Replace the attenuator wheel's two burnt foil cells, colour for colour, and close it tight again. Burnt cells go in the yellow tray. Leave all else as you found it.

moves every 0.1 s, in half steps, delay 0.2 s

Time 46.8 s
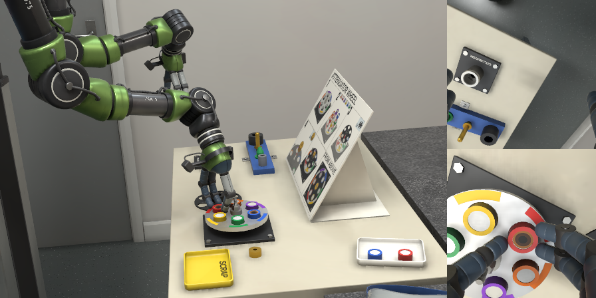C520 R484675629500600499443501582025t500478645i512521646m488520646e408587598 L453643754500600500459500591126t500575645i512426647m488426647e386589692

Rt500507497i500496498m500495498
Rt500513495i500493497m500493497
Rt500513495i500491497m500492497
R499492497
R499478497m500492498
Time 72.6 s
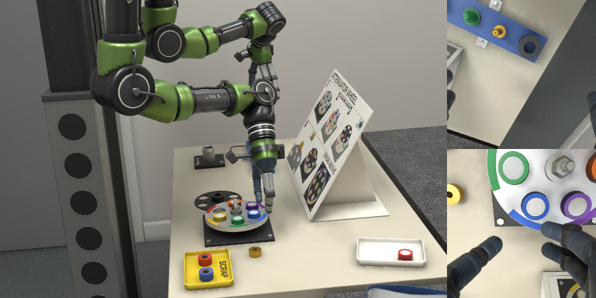C520 R512669615499600500486499599038t500472646i512527647m488527647e443588583 L518643761500600500459500591126t500575645i512426647m488426647e452589699

R638502417499452497500
R641504416497452497500
R641508416497452497500
R641510416497452497500
R641512416499452497500
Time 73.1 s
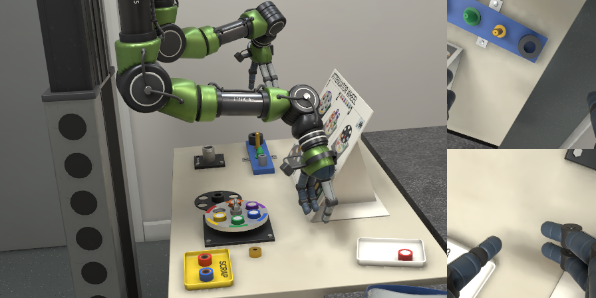C520 R539670599499600501456499590038t500472646i512527647m488527647e452590592 L518643761500600500459500591126t500575645i512426647m488426647e452589699

R638514417499452497500
R632512421499454497500
R619512429499460497500
R591508446499470497500
R562504462499478497500
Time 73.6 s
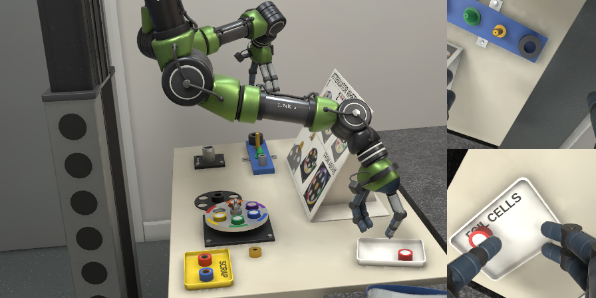C520 R571673580499600500426499567039t500472646i512527647m488527647e475588593 L518643761500600500459500591126t500575645i512426647m488426647e452589699

R532502480
hold
hold
R500498500501500498500
hold
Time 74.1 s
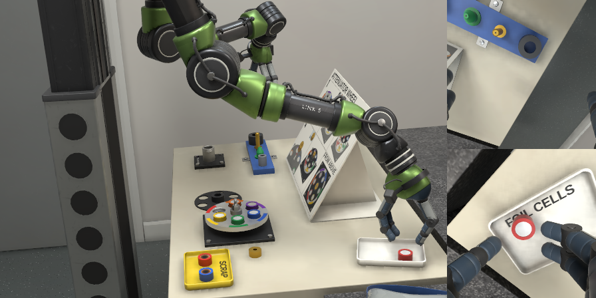C520 R582674574499600500418500558039t500472646i512527647m488527647e488584590 L518643761500600500459500591126t500575645i512426647m488426647e452589699

hold
R497508503
R495518507
R494528509
R495534507500498500500
R497534503
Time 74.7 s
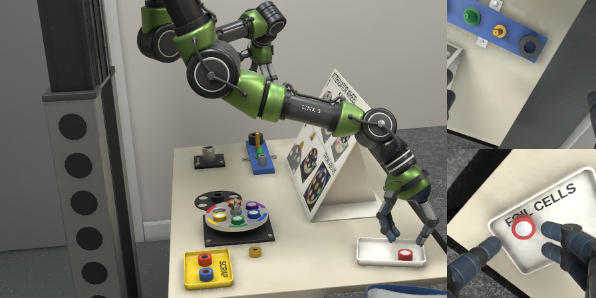C520 R582675574500600500418500558039t500472646i512527647m488527647e488584590 L518643761500600500459500591126t500575645i512426647m488426647e452589699

R499532502t500505500i500495500m500496500
R500524500t500511500i500494500m500489500
R498518499t500506500m500490500
R498508499t500506500i500494500m500495500
Rt500501500i500494500
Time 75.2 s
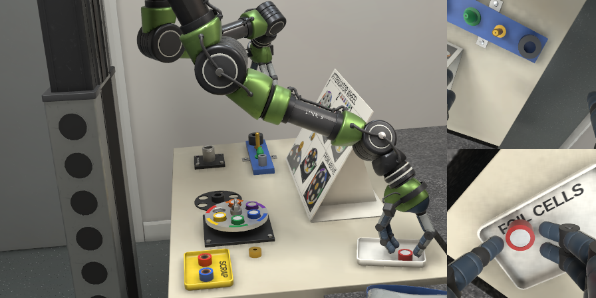C520 R582682575500600500418500557031t500476646i512524647m488524647e493582590 L518643761500600500459500591126t500575645i512426647m488426647e452589699

Rt500505498i500497499m500498499
Rt500508497i500495498m500495498
Rt500511496i500494497m500493498
Ri500493497
R498490499i500492497m500493498
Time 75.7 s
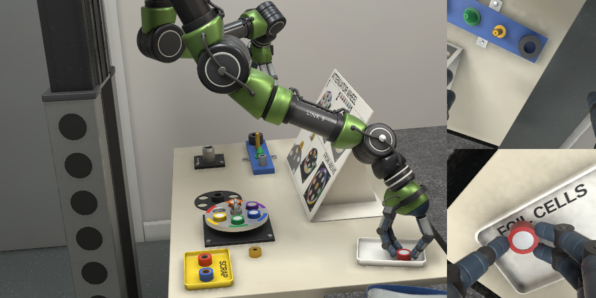C520 R581683575500600500418500557022t500480645i512521647m488518646e494582590 L518643761500600500459500591126t500575645i512426647m488426647e452589699

R497476501
R495452502i500491498
R493424506500502500500t500510497
R481406520m500492498
R461402543500506500500t500511496i500490497m500491497
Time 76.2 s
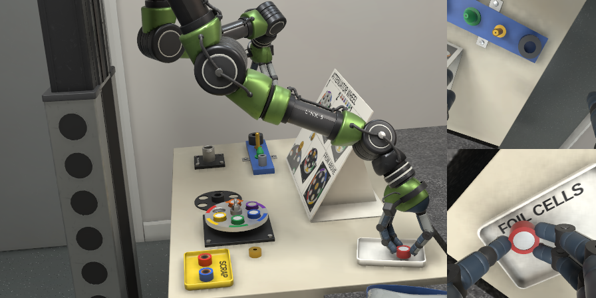C520 R582680575500600500418500557021t500481645i512521646m488518646e491583591 L518643761500600500459500591126t500575645i512426647m488426647e452589699

R436420574500508500500t500512496i500489497m500490497
R413446599500510500500
R399470619502512501500
R391488627501514503500i500489496
R390496631501514503500
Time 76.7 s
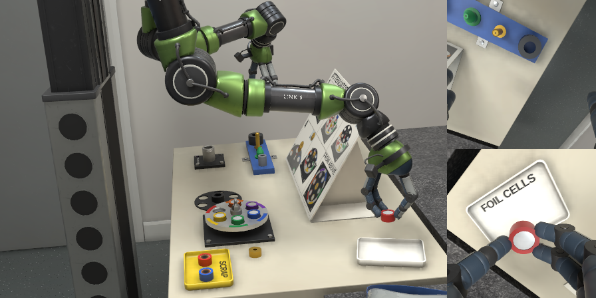C520 R573663586501600500420501560020t500482645i512521647m488517646e474588593 L518643761500600500459500591126t500575645i512426647m488426647e452589699

R390500631499514502500
R391502627500514500500
R393502623502514501500
R405502609502512501500
R425500586502510501500
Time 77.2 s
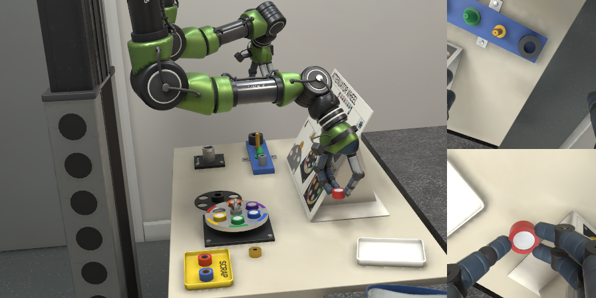C520 R551661613500600499427501568020t500482645i512521647m488517646e459590594 L518643761500600500459500591126t500575645i512426647m488426647e452589699

R449502557
R473500530
R489500513
hold
hold
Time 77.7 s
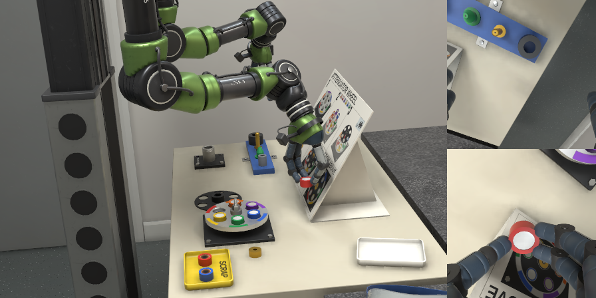C520 R537662630501600499431501572020t500482645i512521647m488517646e456590593 L518643761500600500459500591126t500575645i512426647m488426647e452589699

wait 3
R496500499
hold
R497500497
hold
hold
B497500500
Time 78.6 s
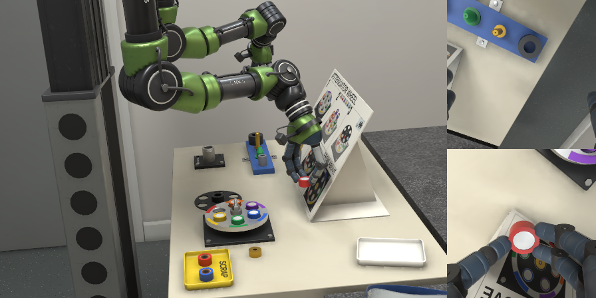C520 R536662630500600500431500572020t500482645i512521647m488517646e456590593 L518643761500600500459500591126t500575645i512426647m488426647e452589699

B489499500
B476497500
R492496499 B463495499
B452493499
B443492499
